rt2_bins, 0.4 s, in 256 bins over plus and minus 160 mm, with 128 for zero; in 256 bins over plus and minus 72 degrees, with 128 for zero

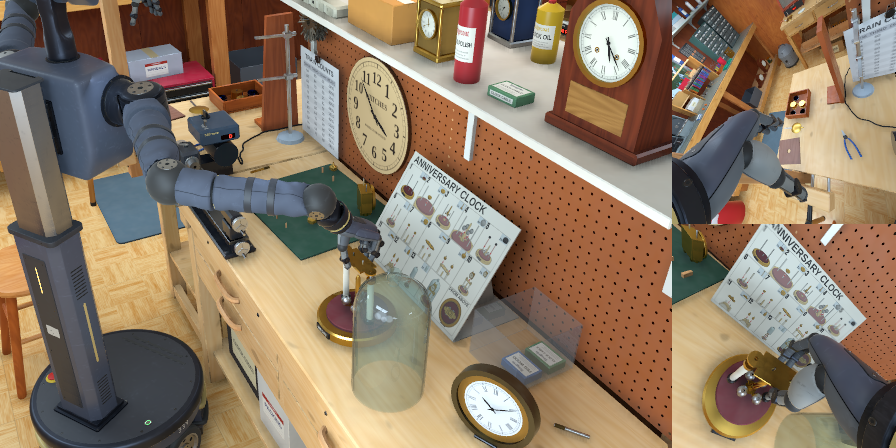R 60 -808 179, 2 -3 -100, 87 -49 3, 39, tips 16 19 124, 24 73 126, 6 73 125, -10 43 56, -22 42 51. L 540 175 456, 0 0 -100, -100 0 0, 96, tips 15 12 123, 21 -106 124, 4 -106 125, -13 -107 122, -28 -104 102. Base. Camera -1114 -1381 1111, 74 40 -54, 48 -88 0

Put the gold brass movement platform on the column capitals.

0 128 128 124 128 128 128 191 128 128 128 128 128 128 128 128 128 128 128 128 128 128 128 128 128 128 128 128 128 0 128 128 128 128 128 128 128 128 128 128 128 128 128 128 128 128 128 128
